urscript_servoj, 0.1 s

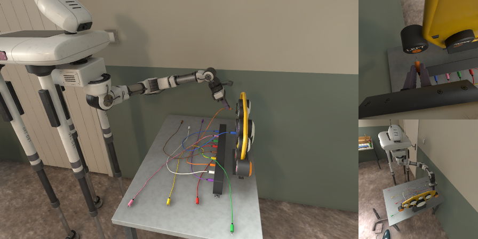R joints -70 80 72 82 -73 -76 -10, 856 300 936, 50 0 -86, 0 -100 1, 11. Torso joints 606. Base. Camera 843 -855 1517, -20 84 -50, 98 22 -3
servoj([-1.2205, 1.4045, 1.2651, 1.4381, -1.2781, -1.3242, -0.1673])
rq_move(230)
set_torso([0.606])
set_base([0.000, 0.000, 0.0000])

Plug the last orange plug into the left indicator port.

servoj([-1.2081, 1.4095, 1.2663, 1.4232, -1.2803, -1.3276, -0.1560])
rq_move(255)
set_base([0.000, 0.000, -0.0001])
